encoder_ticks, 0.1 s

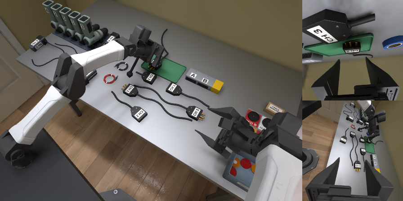R joints 4 43 56 66 38 83, 532 -109 1030, 10 79 -60, 93 14 34, 75. L joints 0 73 32 25 90 0, 743 296 843, 76 -1 -65, 1 100 -1, 75. Camera 248 -155 1536, 38 36 -85, 68 -73 -1
2090,2540,2686,2804,2486,2990,75,2050,2875,2412,2337,3067,2050,75

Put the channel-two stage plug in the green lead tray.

2090,2540,2686,2804,2486,2990,75,2050,2766,2527,2318,3067,2050,75
